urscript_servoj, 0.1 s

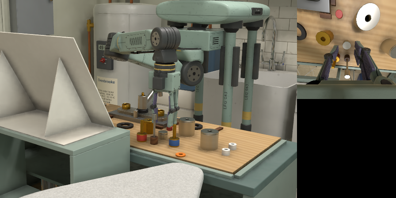R joints 24 109 -82 90 -71 98 -118, 710 211 75, -1 0 -100, -11 99 0, 46. Torso joints 574. Camera 1732 893 412, -79 -57 -22, -59 81 2
servoj([0.4213, 1.8949, -1.4301, 1.5722, -1.2397, 1.7094, -2.0603])
rq_move(157)
set_torso([0.574])

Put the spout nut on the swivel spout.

servoj([0.4242, 1.8879, -1.4339, 1.5820, -1.2502, 1.6954, -2.0585])
